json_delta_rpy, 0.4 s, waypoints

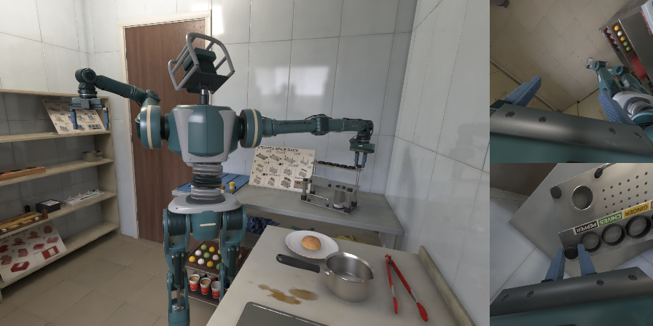R 37 -828 248, 0 0 -100, 88 48 0, 25. L 154 472 425, 0 0 -100, 0 -100 0, 110. Base. Camera -1030 92 519, 94 -25 -22, -25 -97 3

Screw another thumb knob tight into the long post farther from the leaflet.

{"right": {"position": {"x": -0.4, "y": -0.3, "z": 0.9}, "rotation": {"roll": 0.0, "pitch": 0.0, "yaw": 40.6}, "grip": 0.36}, "left": {"position": {"x": 0.0, "y": 0.0, "z": -0.9}}, "base": {"forward": -0.1, "left": 0.1, "turn_left": 0.0}}
